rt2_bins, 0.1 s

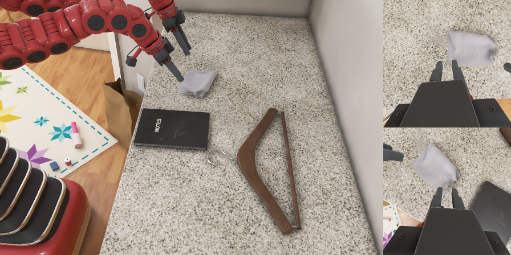R 731 96 82, 45 22 -86, 44 -90 0, 21. L 745 244 85, 44 -2 -90, -4 -100 1, 21. Camera 840 -814 757, -5 71 -70, 100 8 1

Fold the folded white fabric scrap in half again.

0 131 131 123 132 130 127 177 133 124 123 131 129 123 189
